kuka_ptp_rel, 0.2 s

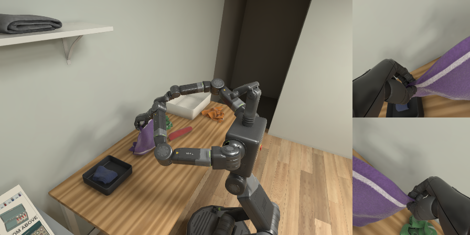R joints 116 23 -120 70 88 -43 44, 679 -128 290, 14 3 -99, 98 16 14, 0, tips 16 49 121, 22 59 126, 5 47 122, -13 49 122, -28 51 109. L joints 82 23 -59 83 36 -91 55, 635 127 291, 14 2 -99, -98 -17 -14, 1, tips 16 -44 122, 20 -61 126, 3 -59 125, -13 -53 121, -28 -56 109. Torso joints 309. Base. Camera -97 1042 1052, 40 -77 -50, -87 -49 5

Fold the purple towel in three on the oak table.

R: PTP_REL {A1 3.41, A2 -0.83, A3 0.97, A4 -0.68, A5 0.88, A6 -3.05, A7 1.17}
L: PTP_REL {A1 4.49, A2 -0.38, A3 0.16, A4 -2.67, A5 1.82, A6 0.04, A7 -2.64}
L: GRIP(0.1)
SET_torso({t1 -0.9})
